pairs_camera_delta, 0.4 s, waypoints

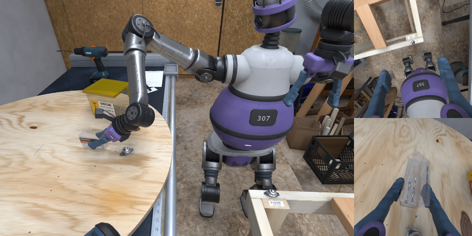R -281 78 711, -80 41 43, 16 -55 82, 38. L 351 -43 528, 0 83 56, -100 -2 4, 100. Camera 557, -1 -83 -56

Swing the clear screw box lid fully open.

R: position x=+23 y=+4 z=-6 rotation rx=+0.0 ry=-5.0 rz=-3.4 grip=-8 | L: position x=-8 y=+9 z=+2 rotation rx=-1.0 ry=+0.0 rz=+3.2
